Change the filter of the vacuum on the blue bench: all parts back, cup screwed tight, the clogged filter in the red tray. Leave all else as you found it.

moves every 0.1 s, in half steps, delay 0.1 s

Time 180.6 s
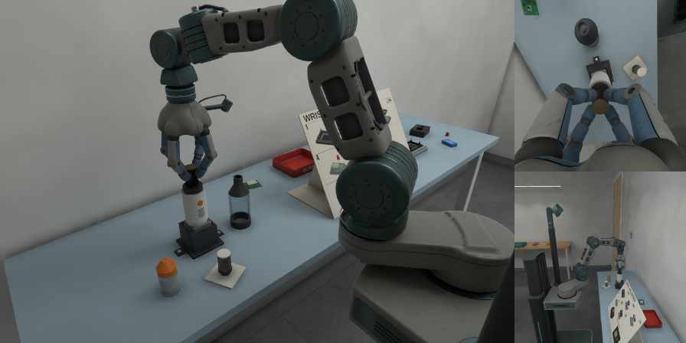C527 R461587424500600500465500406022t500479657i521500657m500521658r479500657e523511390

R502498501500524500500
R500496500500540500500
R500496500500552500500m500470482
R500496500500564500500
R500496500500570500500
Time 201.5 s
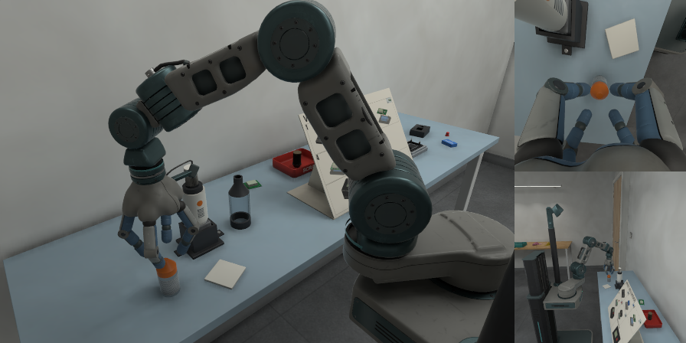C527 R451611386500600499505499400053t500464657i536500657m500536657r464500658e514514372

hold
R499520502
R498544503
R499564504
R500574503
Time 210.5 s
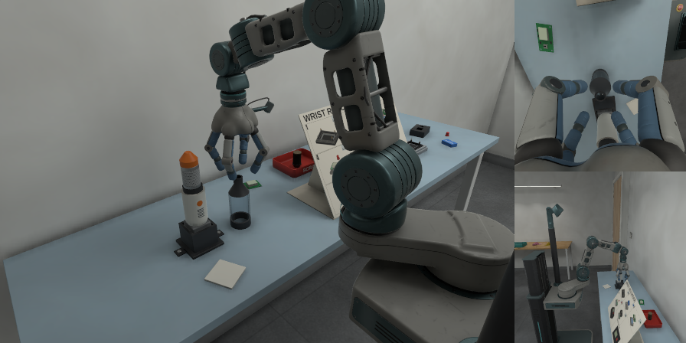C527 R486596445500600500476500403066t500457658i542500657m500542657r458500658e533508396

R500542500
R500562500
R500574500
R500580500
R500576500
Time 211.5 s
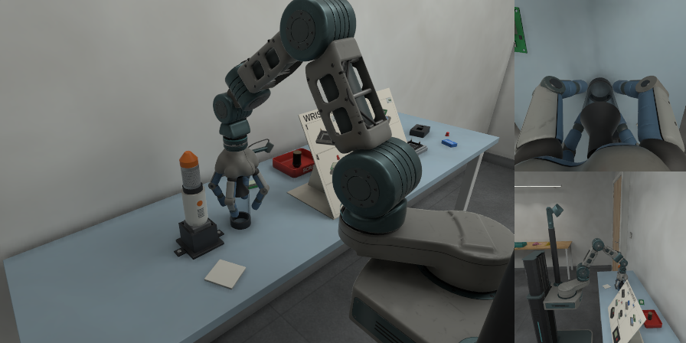C527 R486623445501600500476500403066t500457658i542500657m500542657r458500658e525513404

hold
hold
Rt500506500i496500500m500496500r505500500
hold
Rt500506499i496500500m500496500r505500500
Rt500506499i496500500m500496500r505500500
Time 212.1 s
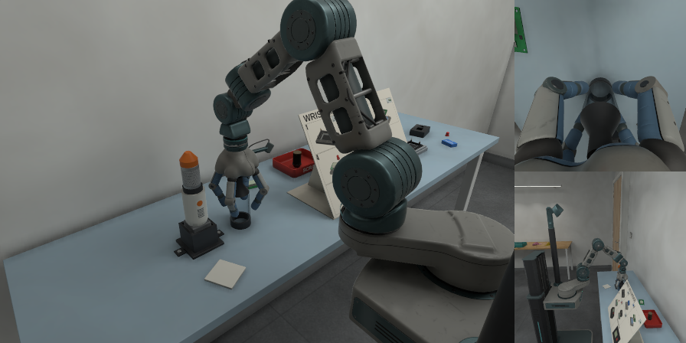C527 R486623445500600500476500403058t500462658i539500657m500539657r461500657e525513404

Rt500505500i496500500m500496500r505500500
Rt500504500i496500500m500496500r505500500
Rt500499500i496500500m500501500r502500500
Rt500504499i495500499m500494499r507500498
Rt500513495i482500493m500481493r519500492
Rt500521491i471500487m500469486r531500485
R500490500t500522490i468500484m500467484r533500483
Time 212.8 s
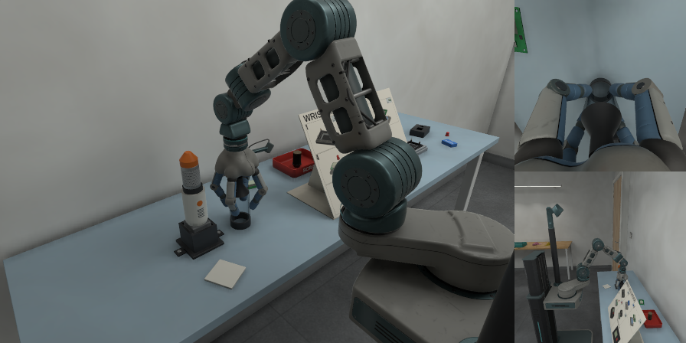C527 R486623445500600500476500403049t500468657i534500657m500536657r467500657e525513404

R500470500i469500485r532500484
R500442500
R500414500e526482467
R498396499e527482463
R496388495
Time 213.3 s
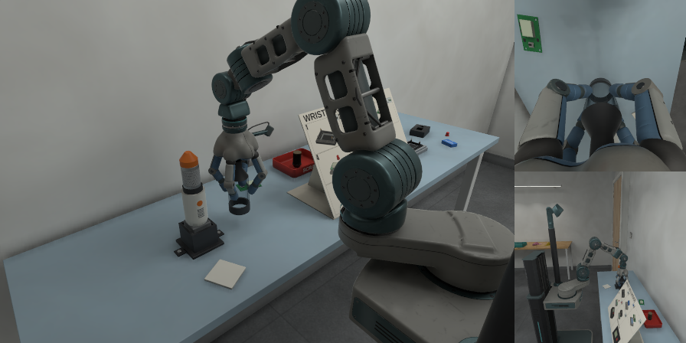C527 R485605444500600500476500403047t500468656i534500657m500535657r467500657e531509398

R494386495
R491388496500496500500
R485390489500494500500
R478392482498490499500
R469396475498486499500
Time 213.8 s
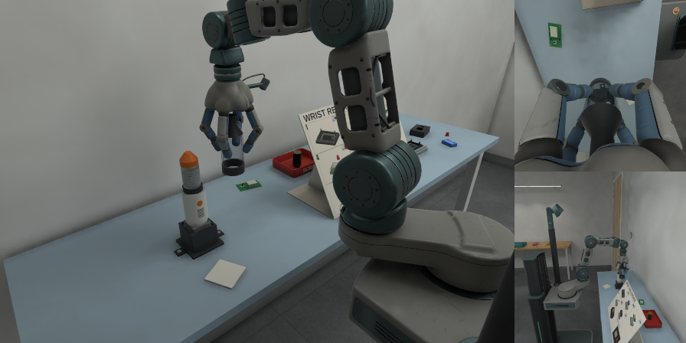C527 R483578442500600501479501402047t500469656i534500657m500535657r467500657e535507393

R456402468498484499500
R444414457498480499500
R433434446500474500500
R429456444500474500500
R434478448498480499500
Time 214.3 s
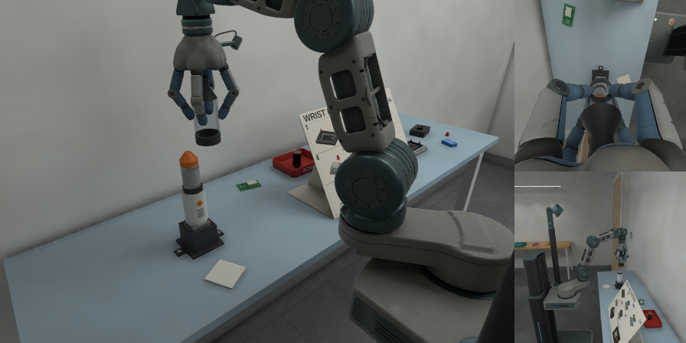C527 R469556431500600501497501400047t500469656i534500657m500535657r467500657e530508394

R452498463497486500500
R475512480499492502500
R491514491
R498506499500498500500
hold
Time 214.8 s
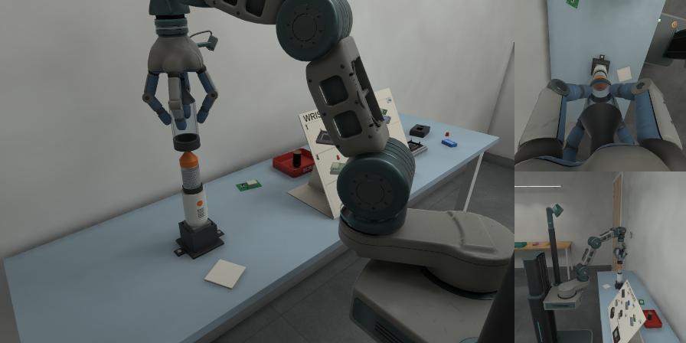C527 R461556424500600500506500400047t500469656i534500657m500535657r467500657e522511393

R500500500
hold
R500504500
R500510503
R500520503e503498490
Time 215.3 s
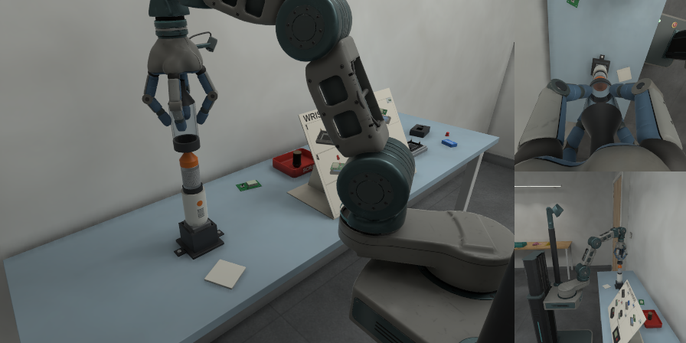C527 R461557424500600500507500400047t500469656i534500657m500535657r467500657e522511393

R500530500e502498487
R500542497
R502552501
R500556503
R500558500
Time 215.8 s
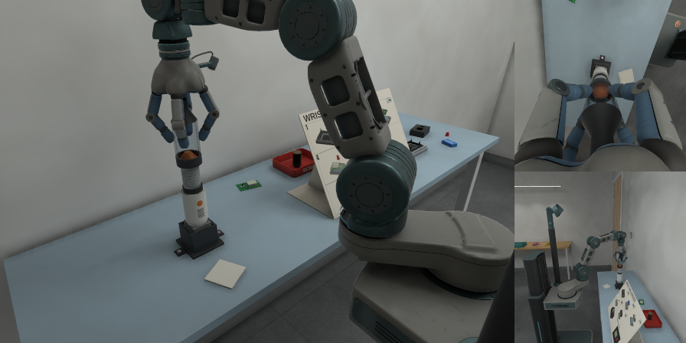C527 R461568425500600500506500400047t500469656i534500657m500535657r467500657e523511391

R500554500
R501546498
R500534500
R500524500t500520492
R502514501
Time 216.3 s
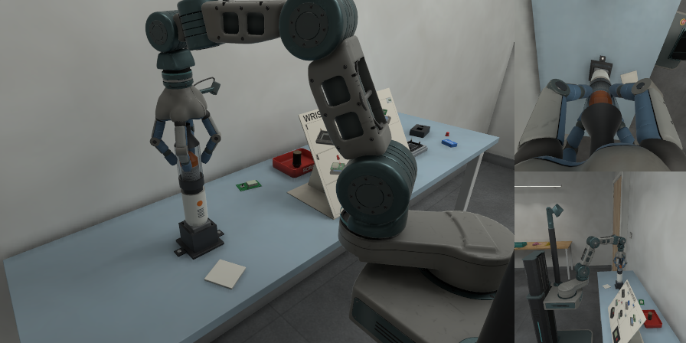C527 R460580425500600500507500400047t500469656i534500657m500535657r467500657e524510390

hold
hold
hold
R500502500500514500500
R500502500500530500500
R500502500500552500500
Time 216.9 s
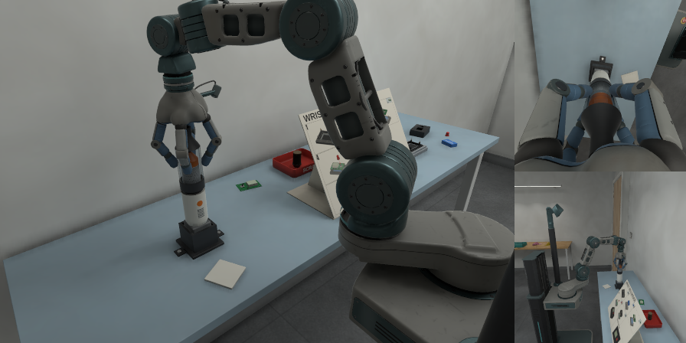C527 R461581425500600500500500400047t500468657i534500657m500535657r467500657e523510390

R500502500500572500500
R500502500500588500500e494504484
R500502500500600500500
R501502498500604500500
R500502500500604500500
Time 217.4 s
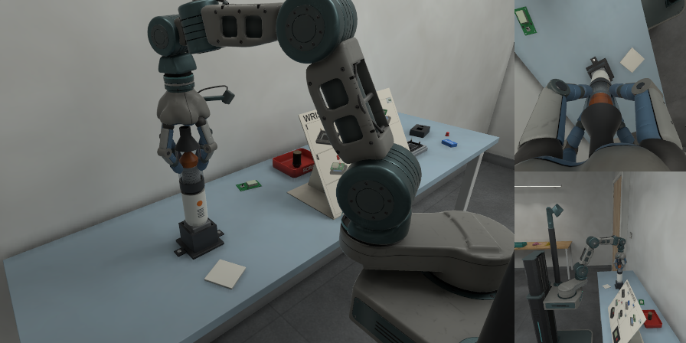C527 R461582425500600500438500421047t500468657i534500657m500535657r467500657e522511388

R498502499500604500500
R498502499500606500500
R500502500500606500500
R500502500500604500500
R500502500500604500500e492508487
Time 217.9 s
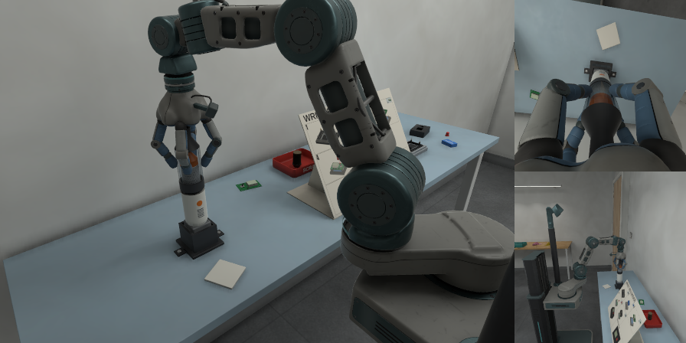C527 R461582424500600500400500507047t500468657i534500657m500535657r467500657e522512386

R498502499500606500500
R498502499500606500500
R499502502500604500500
R499502502500604500500
R498502499500606500500
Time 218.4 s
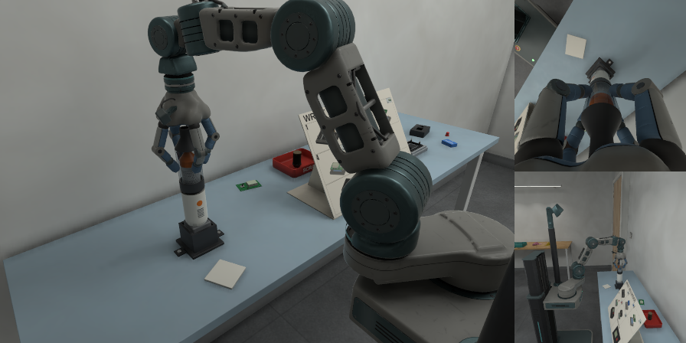C527 R461582424500600500458500591047t500468657i534500657m500535657r467500657e520513384

R500502500500606500500
R499502502500604500500
R499502502500604500500e492510494
R499502502500606500500
R500502500500606500500
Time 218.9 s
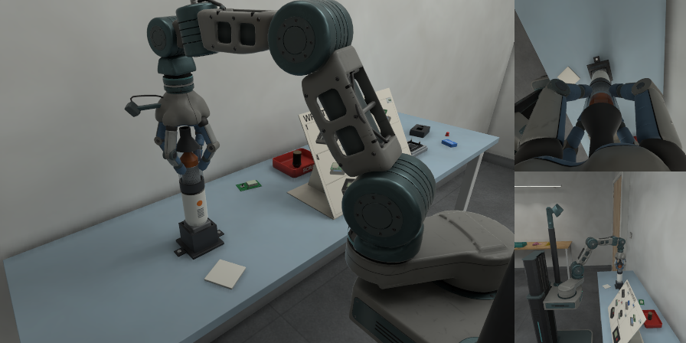C527 R460582424500600500543500590047t500468657i534500657m500535657r467500657e519515383

R500502503500604500500
R500502503500604500500
R499502502500604500500
R499502502500592500500
R502502501500574500500
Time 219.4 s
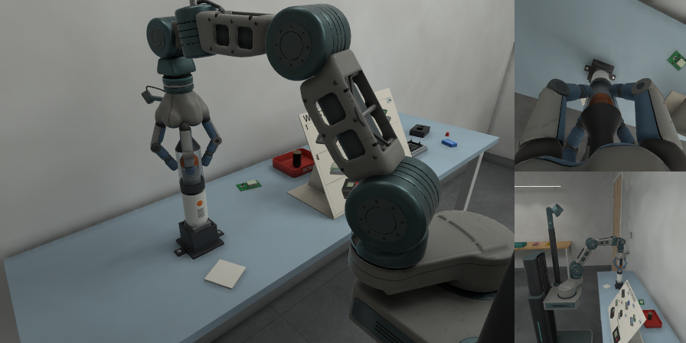C527 R460582424500600500599500515047t500468657i534500657m500535657r467500657e519516382

R502502501500554500500
R500500500500536500500
hold
R500500500500504500500
hold
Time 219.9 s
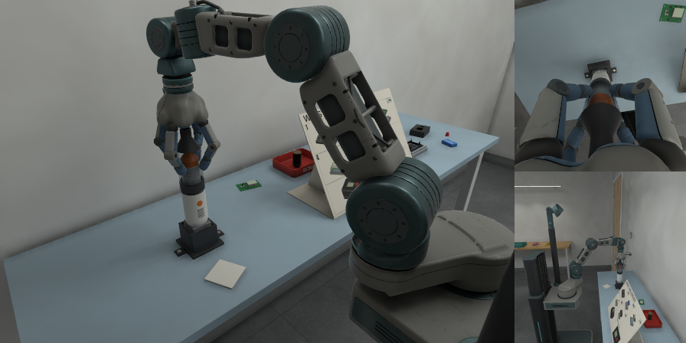C527 R460582424500600500595500470047t500468657i534500657m500535657r467500657e518516382

hold
Rt500510497i483500494m500483494r517500494
R502502501500498500500t500499500i499500500m500499500r501500500
R502502501500494500500t500498500i502500500m500502500r498500500
R502502501500488500500t500496500i504500500m500504500r496500500
R500502500500472500500t500492500i507500500m500507500r493500500e498504499
R500500500500452500500t500491500i508500500m500508500r492500500
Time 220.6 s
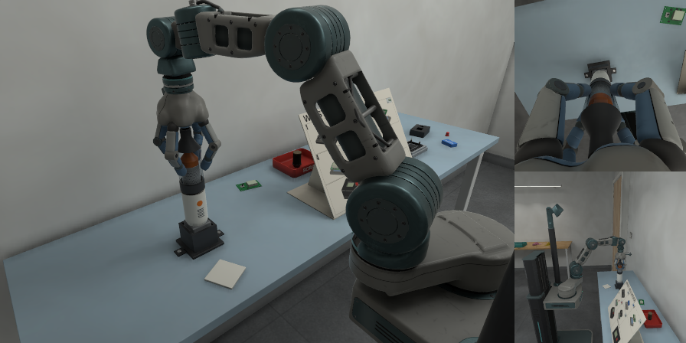C527 R460582424500600500597500477055t500465657i537500657m500538657r463500657e518516381

R500498500500426500500t500494500i504500500m500503500r494500500
R500498500500406500500r498500500
R500500500500398500500
R500500500500396500500e500500500
R502500501498394499500
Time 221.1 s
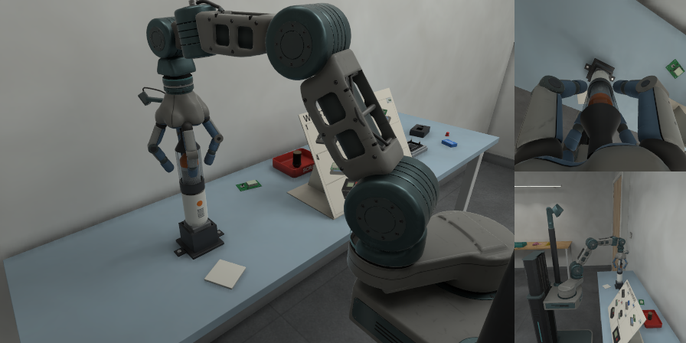C527 R460582424500600500590500543067t500457657i542500657m500543657r457500657e519515382

R500500500498394499500
R499500502500394500500
R502500501500394500500
R501500498500396500500
R502500501500396500500
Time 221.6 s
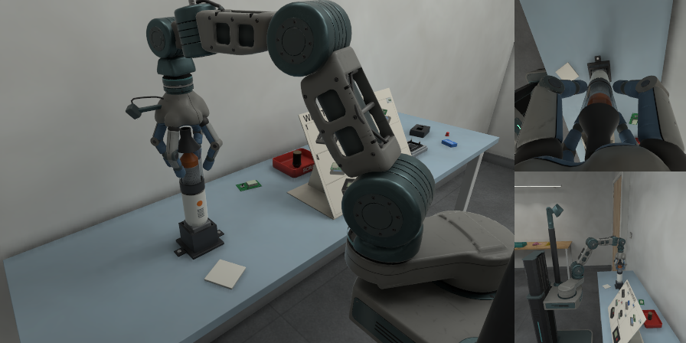C527 R460582424500600500504500600066t500457657i542500657m500543657r457500657e520514383

R502498501500394500500e502498504
R500498500500394500500
R500500500500396500500
R500500500498396499500
R500500500498394499500
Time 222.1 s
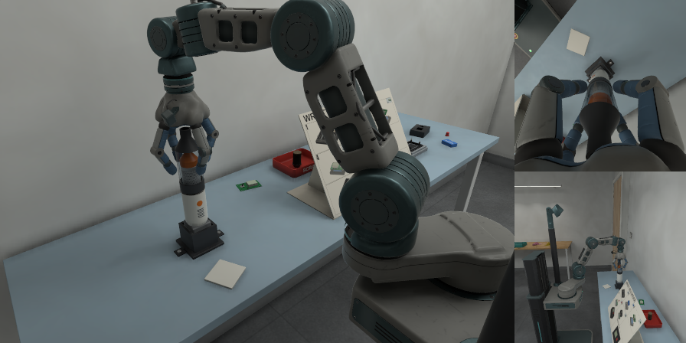C527 R460582424500600501426499567066t500457657i542500657m500543657r457500657e521513384

R500500500500396500500e500496503
R502500501500410500500
R501498498500426500500
R500500500500446500500
R500500500500466500500
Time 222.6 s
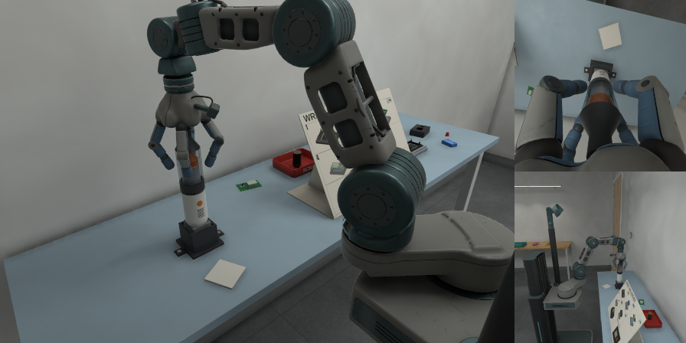C527 R460582424500600500401500486066t500457657i542500657m500543657r457500657e521512386

R501500498500484500500
hold
R502500501500500500500
hold
Rt500504500i496500500m500496500r505500500
hold
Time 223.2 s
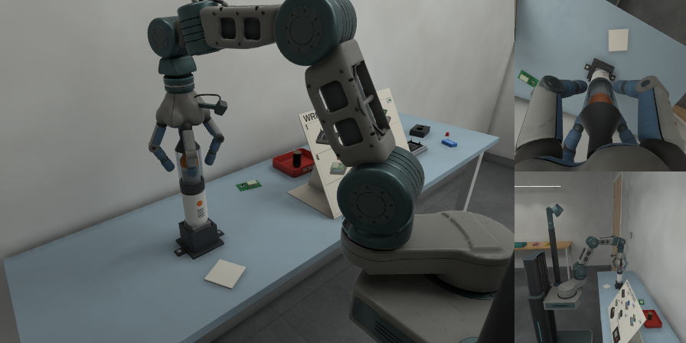C527 R461582424500600500405500470066t500457657i542500657m500543657r458500657e522512386

Rt500504500i496500500m500496500r505500500
Rt500504500i496500500m500496500r505500500
Rt500504500i496500500m500496500r505500500
Rt500504500i496500500m500496500r505500500
Rt500504500i496500500m500496500r501500500
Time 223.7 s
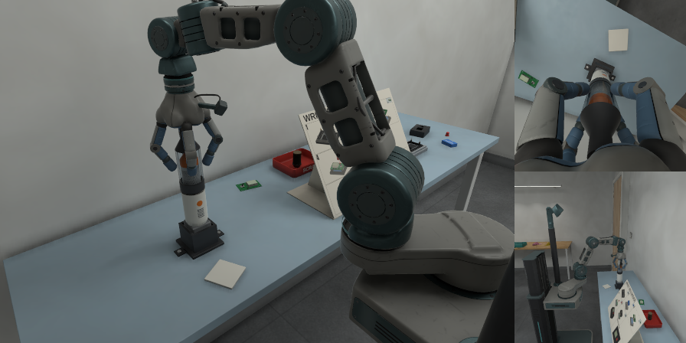C527 R461582424500600500405500470054t500463657i537500657m500537657r464500657e522512386

Rt500499500i499500500m500499500r502500499
Rt500506498i490500497m500490497r512500496
Rt500512495i480500492m500480492r522500491
R500500500500502500500t500517493i474500489m500474489r527500488
R500498500500514500500t500515494
R500498500500528500500
R500498500500550500500
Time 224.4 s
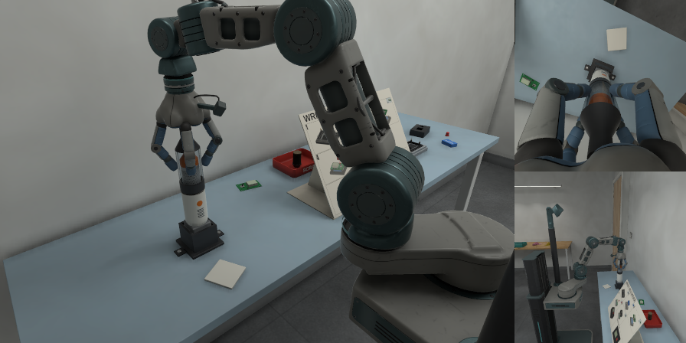C527 R461582424500600500403500477048t500466656i534500657m500534657r467500657e522512386

R500498500500572500500
R500500500500588500500
R500500500500598500500
R500500500500602500500e493508490
R500500500500602500500
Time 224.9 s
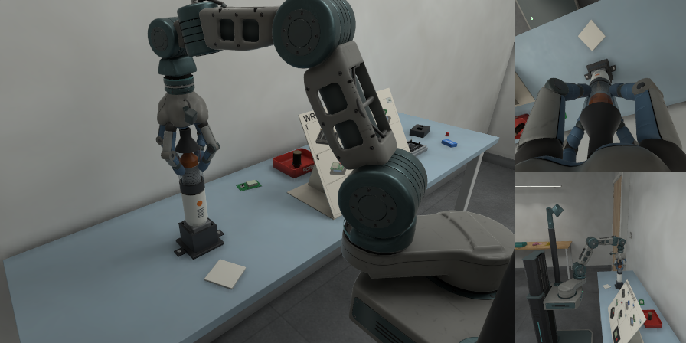C527 R461582424500600500418500557048t500466656i534500657m500534657r467500657e521513385

R500500500500602500500
R500500500500604500500
R500500500500604500500
R500500500500602500500
R500500500500602500500
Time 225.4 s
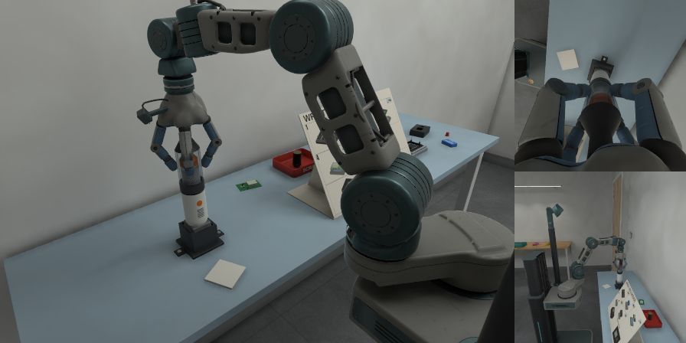C527 R461583424500600500490500600048t500466656i534500657m500534657r467500657e520514383

R500500500500602500500
R500500500500602500500e495510494
R500500500500604500500
R500500500500604500500
R499500502500602500500
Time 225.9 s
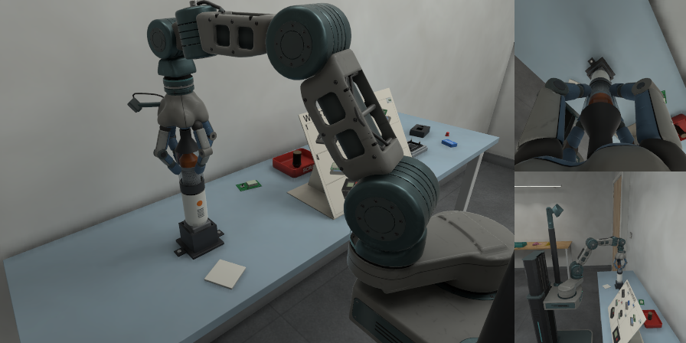C527 R461583424500600500576500565048t500466656i534500657m500534657r467500657e519516382

R500500500500602500500
R502500501502600501500
R502500501500590500500
R500500500500576500500
R499500502500554500500
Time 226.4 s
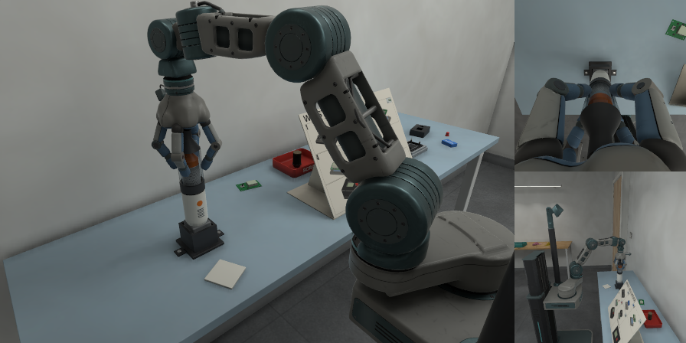C527 R461583424500600500597500476048t500466656i534500657m500534657r467500657e518516382

R500500500500534500500
R502500501500518500500
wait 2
Rt500511497i481500493m500481493r519500493
R500500500500498500500t500504499i493500498m500494498r507500498
R500500500500494500500t500499500i501500500m500501500r499500500
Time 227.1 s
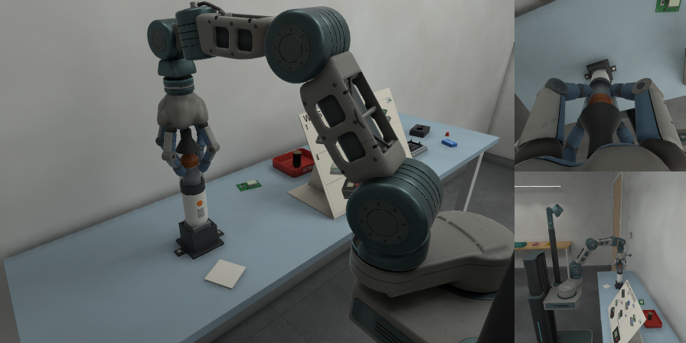C527 R461583424500600500592500461049t500466656i534500657m500534657r467500657e518517382

R499500502500486500500t500497500i503500500m500503500r497500500
R499500502500472500500t500495500i505500500m500505500r495500500
R500500500500452500500t500493500i506500500m500507500r493500500e500502497
R502500501500426500500t500495501r494500500
R501500498500406500500m500503500
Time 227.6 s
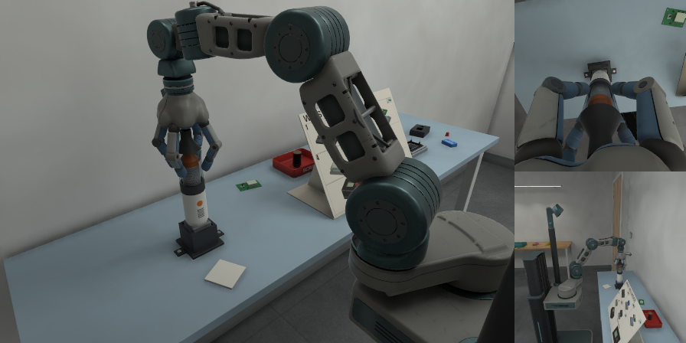C527 R460583425500600500598500481060t500461657i539500657m500539657r461500657e518517382

R500500500500396500500
R500500500500392500500
R500500500500392500500e502498501
R500500500500392500500
R500498500500394500500t500499500
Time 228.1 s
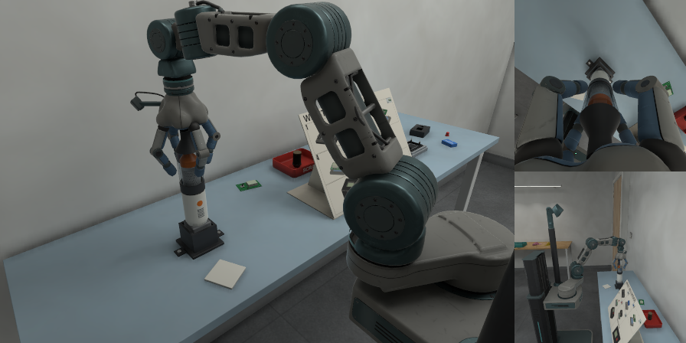C527 R460583424500600500565500576065t500458657i542500657m500543657r457500657e519515382

R502498501498394499500
R502500501498392499500e502498504
R500500500499392502500
R498500499500392500500
R500500503500394500500
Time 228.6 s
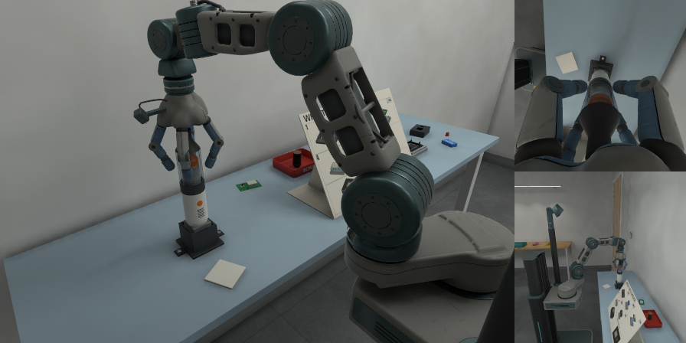C527 R460583424500600500481500598066t500457657i542500657m500543657r457500657e520514383

R502500501500394500500
R501498498500394500500
R500498500500392500500e500498503
R499500502500392500500
R500500500500394500500
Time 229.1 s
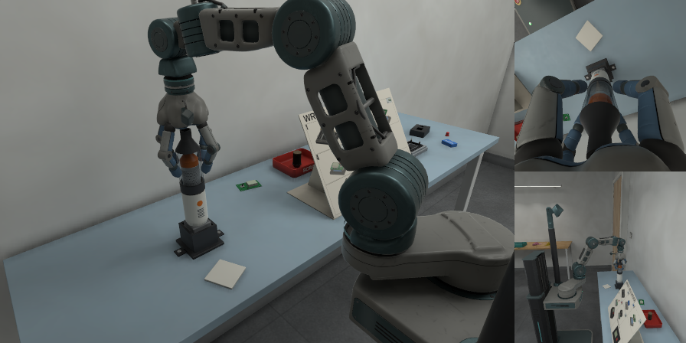C527 R460583425500600500404500528066t500457657i542500657m500543657r457500657e521512385

R501500498500394500500
R500500500500394500500
R500500500500396500500
R500500500500408500500
R500500500500424500500
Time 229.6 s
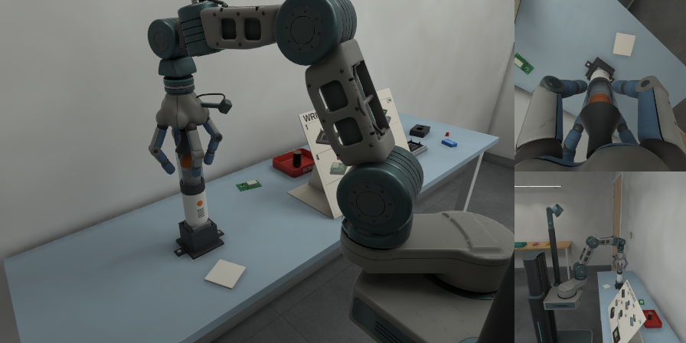C527 R461583424500600500417500444066t500457657i542500657m500543657r457500657e522511387

R500498500500446500500
R500500500500466500500
R502500501500482500500
hold
hold
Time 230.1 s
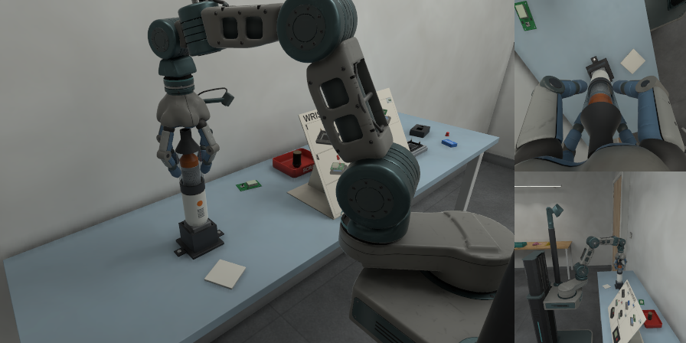C527 R461583424500600500451500413066t500457657i542500657m500543657r457500657e523511389

R500500500
Rt500505500i496500500m500496500r505500500
hold
Rt500505500i496500500m500496500
Rt500505500i496500500m500496500r505500500
Rt500505500i496500500m500496500r505500500
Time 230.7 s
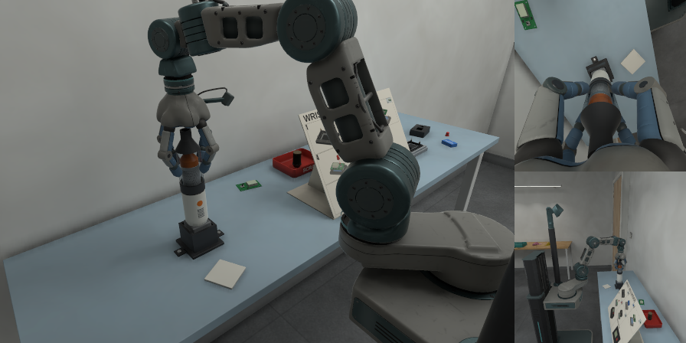C527 R461583424500600500451500413057t500462657i538500657m500539657r462500657e523511389

Rt500505500i496500500m500496500
Rt500500499i501500500m500496500r505500500
Rt500504499i495500499m500496499r505500499
Rt500510496i485500495m500486495r514500495
Rt500517494i475500491m500477491r523500490
R500500500500502500500t500518493i474500489m500475489r525500488
R500498500500514500500r525500489e494502491
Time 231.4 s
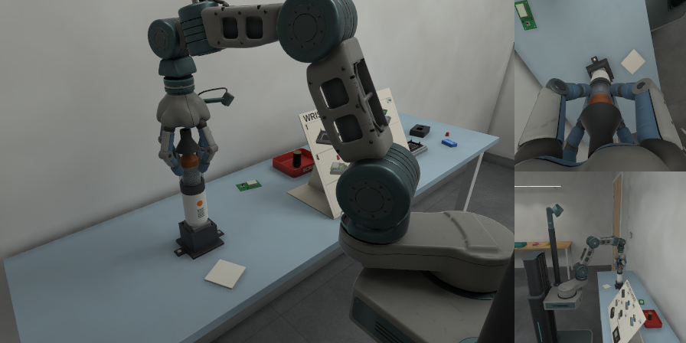C527 R461583425500600500451500413049t500467657i535500657m500534657r467500657e523511389

R500498500500530500500
R501498498500552500500
R500500500500570500500
R500500500500588500500
R500500500501598498500
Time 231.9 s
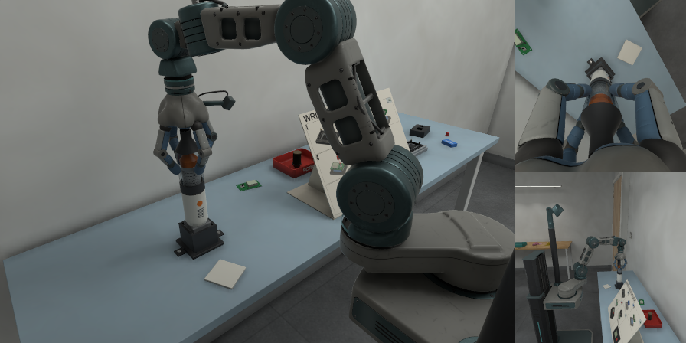C527 R461583425500600499423500436048t500467657i535500657m500534657r467500657e522511387

R500500500501602498500
R500500500500604500500
R500500500500604500500
R500500500500604500500
R500500500500604500500e495508489
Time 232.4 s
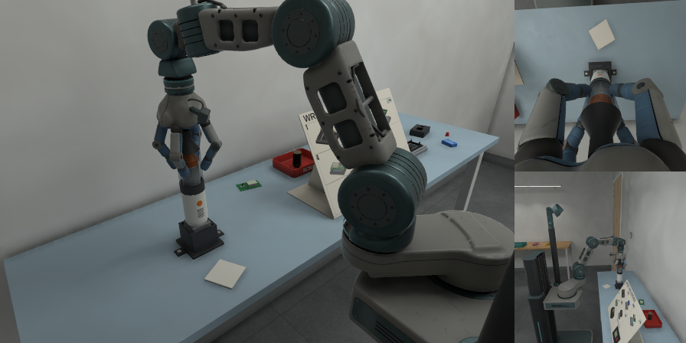C527 R461583424500600500403500524048t500467657i535500657m500534657r467500657e521512385

R500500500500604500500
R500500500500604500500
R499500502500604500500
R500500500500604500500
R500500500500604500500
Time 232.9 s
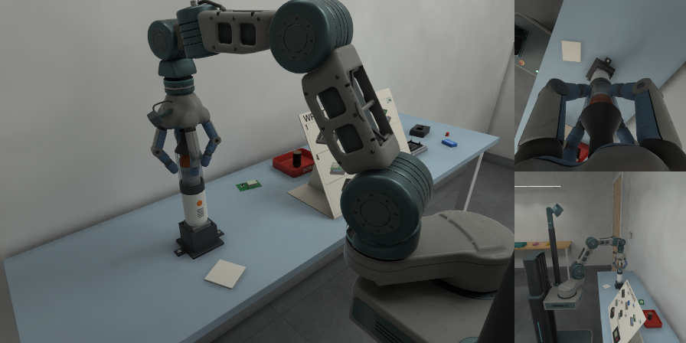C527 R461583424500600500465500594048t500467657i535500657m500534657r467500657e520514384

R500500500500604500500
R500500500500604500500e496510492
R500500500500604500500
R500500500500602500500
R502500501500590500500
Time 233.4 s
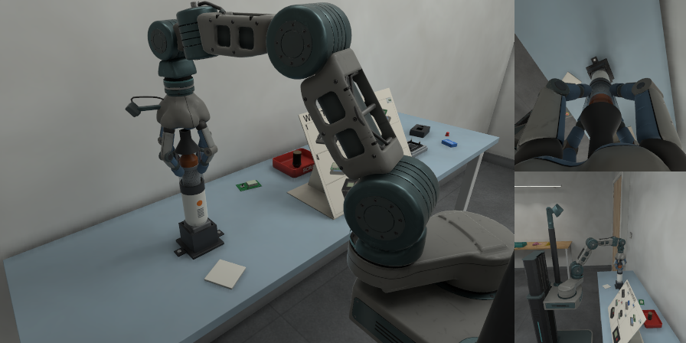C527 R460583424500600500558500582048t500467657i535500657m500534657r467500657e519515382

R502500501500576500500
R502500501500556500500
R500500503500536500500
R500500503500520500500
hold
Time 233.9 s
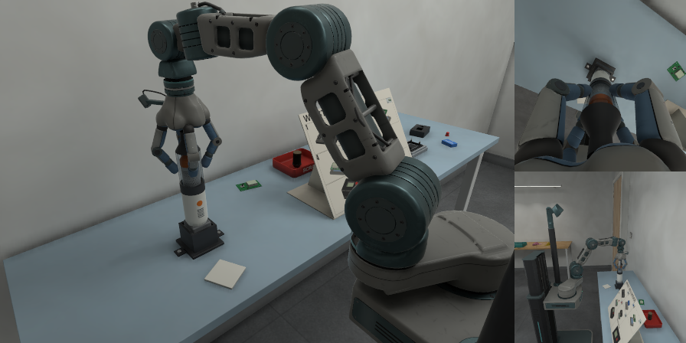C527 R461584424500600500593500536048t500467657i534500657m500534657r467500657e519516382

hold
Rt500512496i481500493m500482493r519500492
R499498502t500504499i494500498m500494498r507500498
Rt500499500i501500500m500501500r499500500
Rt500497500i503500500m500503500r497500500
Rt500495500i505500500m500505500r496500500
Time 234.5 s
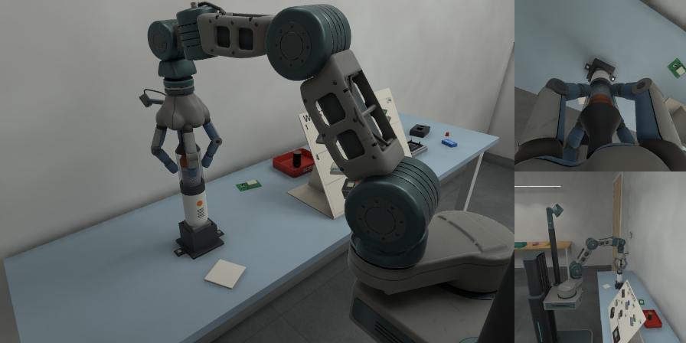C527 R460583424500600500595500533052t500465657i536500657m500536657r464500657e519516382

Rt500485500i515500500m500515500r485500500
Ri512500500m500512500r483500499
Rt500491500r489500499
Ri503500500m500503500r497500500
R501496498t500494500i507500500m500507500r496500500
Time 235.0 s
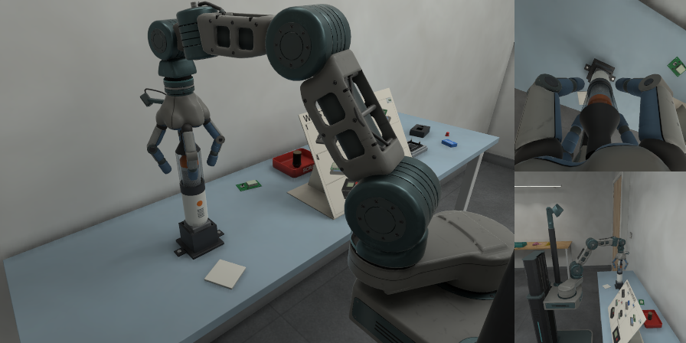C527 R460583425500600500595500531079t500451657i548500657m500549657r449500657e519516382

R501482498t500485500i516500500m500516500r486500500
R500464500r486500500
R500452503m500510500
R500446503e497502500
R500444500
